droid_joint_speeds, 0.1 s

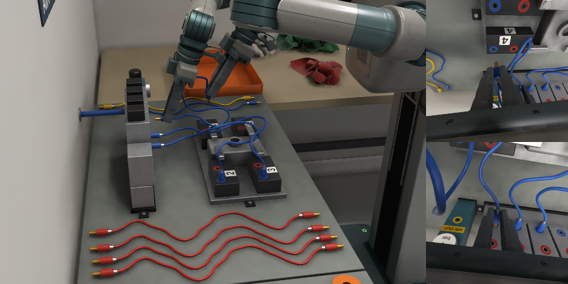R joints 93 3 -93 83 -106 83 -100, 682 102 960, 34 1 -94, -3 100 0, 13. L joints 106 12 -104 123 70 -91 124, 555 15 988, 52 12 -84, -22 98 1, 13. Torso joints 682. Base. Camera 702 1388 1583, -10 -87 -48, -99 11 0

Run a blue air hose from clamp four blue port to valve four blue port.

[-0.04, 0.00, -0.03, -0.02, -0.03, -0.04, -0.01, 1.00, -0.21, -0.03, -0.16, -0.01, -0.30, 0.03, 0.09, 1.00, 0.004, 0.000, 0.000, 0.00]
